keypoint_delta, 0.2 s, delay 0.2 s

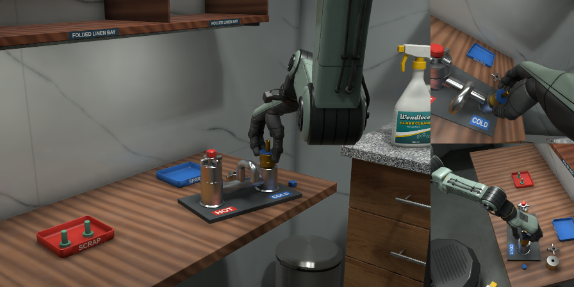R 129 405 1268, 0 100 1, -47 0 88, 46, tips 19 24 149, 31 89 150, 9 89 150, -13 49 80. Camera 517, 0 29 96, 100 1 0

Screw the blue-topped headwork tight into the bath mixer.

R500500501523499527478500471t500500500i500500500m500501500r500500500
